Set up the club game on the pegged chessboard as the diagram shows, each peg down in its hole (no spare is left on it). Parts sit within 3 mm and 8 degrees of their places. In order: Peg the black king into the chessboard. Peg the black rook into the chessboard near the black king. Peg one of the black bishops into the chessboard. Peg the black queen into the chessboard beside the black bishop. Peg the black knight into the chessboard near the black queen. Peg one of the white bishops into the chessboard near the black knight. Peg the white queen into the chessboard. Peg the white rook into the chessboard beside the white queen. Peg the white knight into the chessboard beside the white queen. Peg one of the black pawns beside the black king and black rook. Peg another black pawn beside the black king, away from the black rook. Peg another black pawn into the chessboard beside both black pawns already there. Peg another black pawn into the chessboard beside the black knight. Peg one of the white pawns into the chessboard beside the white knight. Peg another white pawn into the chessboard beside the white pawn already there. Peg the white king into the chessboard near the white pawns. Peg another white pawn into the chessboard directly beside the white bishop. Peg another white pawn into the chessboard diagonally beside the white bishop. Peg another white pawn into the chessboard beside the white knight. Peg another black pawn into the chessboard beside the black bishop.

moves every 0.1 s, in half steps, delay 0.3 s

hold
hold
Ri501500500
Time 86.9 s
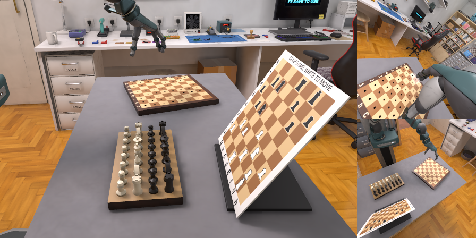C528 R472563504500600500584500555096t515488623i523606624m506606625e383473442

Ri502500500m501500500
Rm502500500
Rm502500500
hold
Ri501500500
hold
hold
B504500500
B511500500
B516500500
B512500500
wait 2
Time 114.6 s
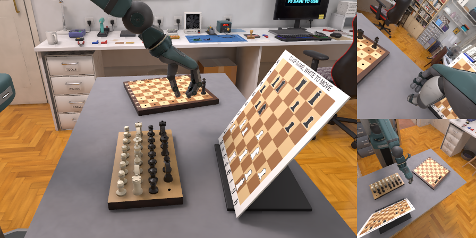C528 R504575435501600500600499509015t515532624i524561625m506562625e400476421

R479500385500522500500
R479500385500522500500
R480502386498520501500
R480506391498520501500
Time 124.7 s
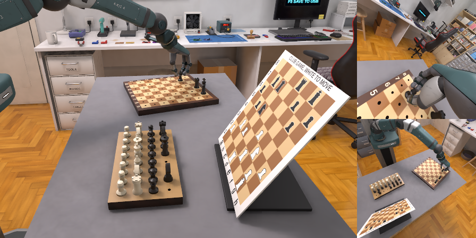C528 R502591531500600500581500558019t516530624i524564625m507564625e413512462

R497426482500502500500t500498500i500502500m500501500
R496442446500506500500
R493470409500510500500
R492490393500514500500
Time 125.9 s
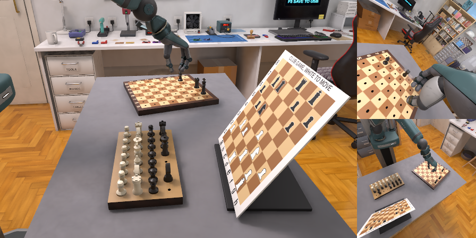C528 R499575489500600500591500541022t515528624i524565625m507565625e403483442

R492500387498518501500
R494500386498518501500
R492500387498520501500
R492500387500520500500
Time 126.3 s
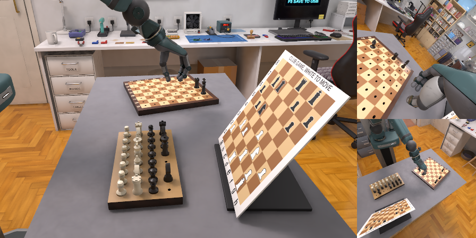C528 R497575465500600500596500528022t515528624i524565625m507565625e399477433

R494500386500520500500
R493500384498520501500
R491498385498520501500
R491500385500522500500
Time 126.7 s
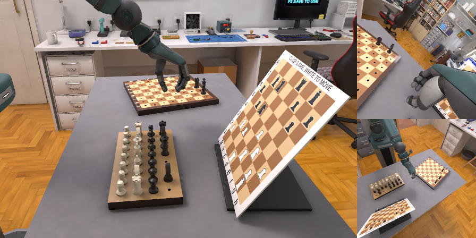C528 R495575445500600500599500516022t515528624i524565625m507565625e395473424

R491502385500522500500
R492504387500522500500
R493504394498520501500
R493508411498516501500
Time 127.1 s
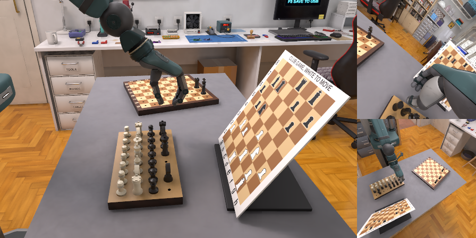C528 R493575419500600500600500498022t515528624i524565625m507565625e393471417

R495512432500512500500
R497518458499508498500
R498520480
R499514491
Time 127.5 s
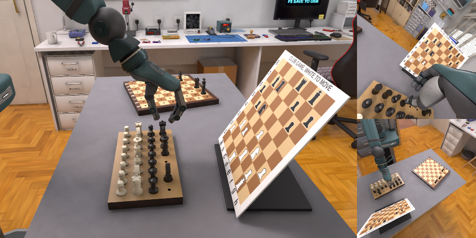C528 R491577399500600500599500485022t515528624i524565625m507565625e392471410

hold
hold
hold
R501514502
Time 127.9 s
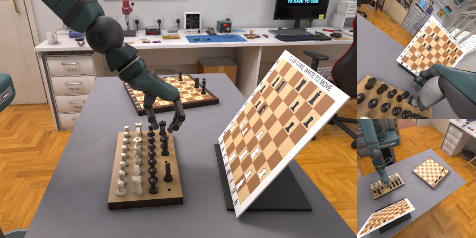C528 R491580395500600500598500482022t515528624i524565625m507565625e394472408

R500530503
R500536503
R501534502
R500528500
R500522500
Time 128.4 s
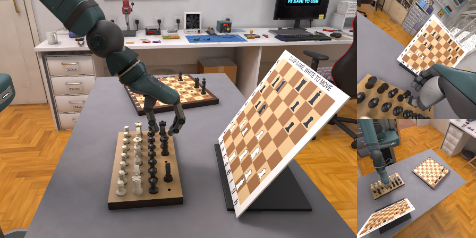C528 R491583395500600500598500483022t515528624i524565625m507565625e396473408

hold
R500502500
R500500500t500506500i500496500m500495500
hold
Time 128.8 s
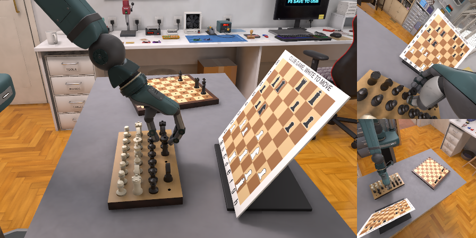C528 R491589395500600500598500483022t515528624i524565625m507565625e399476408

Rt500505500i500495500m500495500
Rt500505500i500495500m500495500
Rt500505500i500495500m500495500
Rt500505500i500495500m500495500
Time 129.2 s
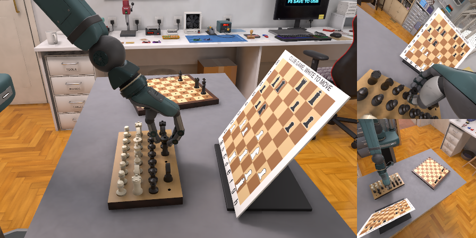C528 R491589395500600500598500483015t515532625i524563625m507561625e399476408

Rt500502499i499499499m500499499
Rt500505498i499498499m499499499
Ri499499499
Rt500506498i499496499m500497499
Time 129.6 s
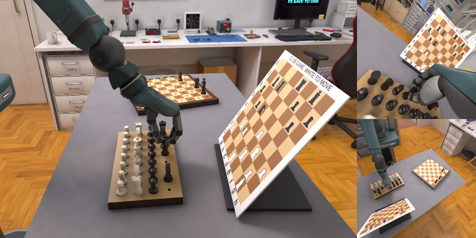C528 R491589395500600500598500483007t516535625i524558626m507557626e399476408

Rt500505499
hold
hold
R500490500
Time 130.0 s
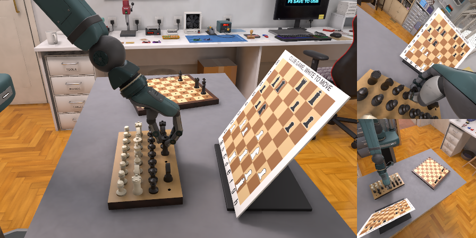C528 R491589395500600500598500483006t516537624i524559625m506557625e399476408

R500476500
R498462501
R500452503
R502436516501496502500
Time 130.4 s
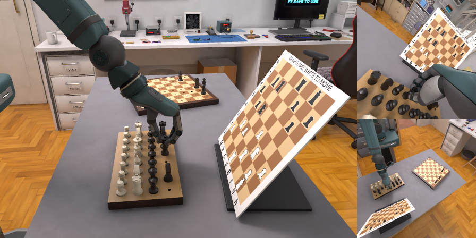C528 R491589395500600500598500483006t515536625i524558625m507556625e399476408

R505428534501492502500
R507440564500488500500
R511460591500482500500
R512478605500480500500
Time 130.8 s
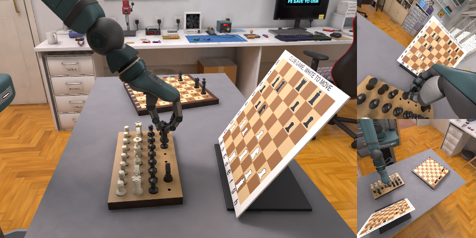C528 R491580396500600500599500483006t515536625i524558625m507556625e393472409

R512488609500478500500
R511494611500478500500
R511498611500480500500
R512500612503480500500
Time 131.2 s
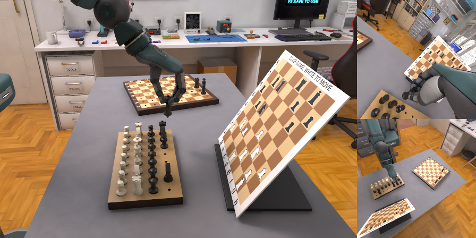C528 R493569413500600500600500495006t515536625i524558625m507556625e390469414

R512500612502480499500
R512500612500480500500
R509500612500480500500
R509500612500482500500
